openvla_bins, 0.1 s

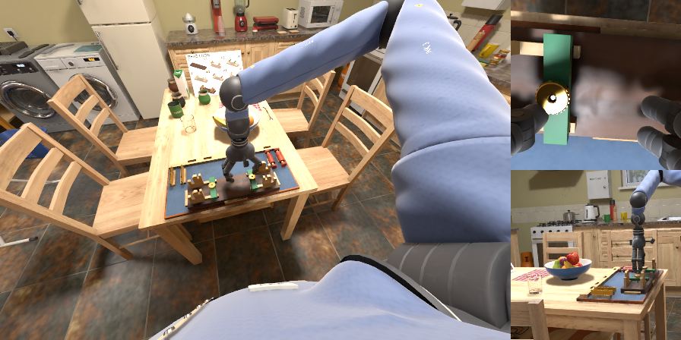R -56 18 747, 0 65 76, -96 20 -17, 82, tips 0 -55 177, 15 50 178, -15 50 178. Base. Camera 670, 0 -65 -76

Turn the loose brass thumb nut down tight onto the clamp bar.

129 134 123 128 128 128 143 128 128 128 128 128 128 128 128 128 128 128 128
